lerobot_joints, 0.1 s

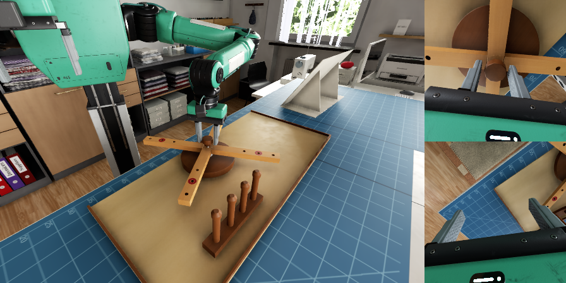R joints 105 24 -86 104 -74 97 -98, 496 -43 343, 0 0 -100, 0 100 0, 110. L joints 67 61 -78 112 -103 87 8, 507 306 97, -1 1 -100, -68 -73 0, 44. Torso joints 769. Base. Camera 1002 101 440, -76 34 -55, 41 91 0
{"right_j1.pos": 105.0, "right_j2.pos": 23.5, "right_j3.pos": -85.7, "right_j4.pos": 103.9, "right_j5.pos": -74.1, "right_j6.pos": 97.0, "right_j7.pos": -98.2, "right_grip.pos": 100, "left_j1.pos": 67.1, "left_j2.pos": 60.6, "left_j3.pos": -77.9, "left_j4.pos": 112.5, "left_j5.pos": -102.6, "left_j6.pos": 87.4, "left_j7.pos": 8.3, "left_grip.pos": 40, "t1.pos": 769.3, "forward.pos": 0.0, "left.pos": 0.0, "turn_left.pos": 0.0}

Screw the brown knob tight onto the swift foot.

{"right_j1.pos": 105.0, "right_j2.pos": 23.5, "right_j3.pos": -85.7, "right_j4.pos": 103.9, "right_j5.pos": -74.1, "right_j6.pos": 97.0, "right_j7.pos": -98.2, "right_grip.pos": 100, "left_j1.pos": 65.3, "left_j2.pos": 60.5, "left_j3.pos": -75.6, "left_j4.pos": 112.4, "left_j5.pos": -103.0, "left_j6.pos": 88.2, "left_j7.pos": 37.4, "left_grip.pos": 40, "t1.pos": 769.2, "forward.pos": 0.0, "left.pos": 0.0, "turn_left.pos": 0.0}
